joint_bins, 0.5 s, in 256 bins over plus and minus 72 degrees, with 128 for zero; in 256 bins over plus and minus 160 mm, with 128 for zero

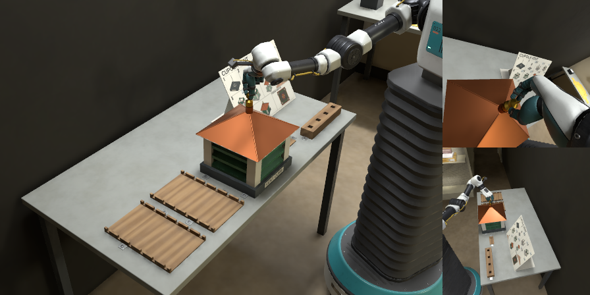R joints 68 -2 28 -37 -107 103, 613 -315 332, 0 0 -100, -32 -95 0, 17, tips 15 31 124, 24 63 125, 7 63 125, -10 43 56, -22 42 51. Torso joints 458. Base. Camera 1499 984 1222, -41 -70 -58, -86 50 1

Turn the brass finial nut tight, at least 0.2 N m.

128 128 128 128 128 128 63 126 113 131 129 137 130 128 136 130 128 128 128 128 128 128 128 128 128 128
